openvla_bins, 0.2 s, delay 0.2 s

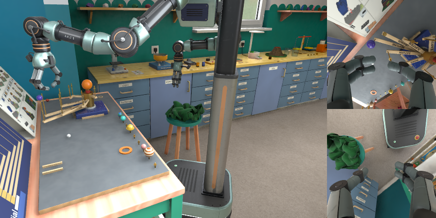R 93 -170 1505, 0 91 42, -35 39 -85, 60, tips 0 -39 146, 12 38 146, -12 38 146. L -457 -82 916, -1 92 39, 38 -36 85, 24, tips 0 21 130, 12 -19 131, -12 -20 131. Base. Camera 477, 1 -92 -39

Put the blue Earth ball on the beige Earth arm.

128 128 128 128 128 128 121 128 128 128 128 128 128 128 128 128 143 128 134 129 141 132 47 128 128 128 128 128 128 128 128 128 128 128 128
